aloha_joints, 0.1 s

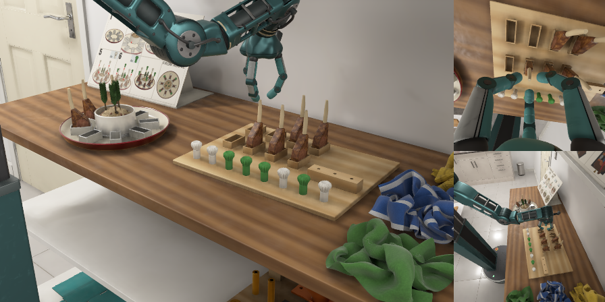R joints 14 41 70 42 -103 106, 593 -53 1017, 0 1 -100, -30 -95 -1, 30, tips 0 -23 153, 21 12 152, -20 12 152. Torso joints 793. Base. Camera -402 -833 1415, 68 61 -40, 66 -75 -1
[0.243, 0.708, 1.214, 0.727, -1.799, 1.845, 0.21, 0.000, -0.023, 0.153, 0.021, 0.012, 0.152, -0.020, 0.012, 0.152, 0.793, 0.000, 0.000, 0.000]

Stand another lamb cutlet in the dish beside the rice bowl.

[0.238, 0.697, 1.151, 0.705, -1.744, 1.799, 0.15, 0.000, -0.019, 0.153, 0.017, 0.010, 0.152, -0.017, 0.010, 0.152, 0.793, 0.000, 0.000, 0.000]
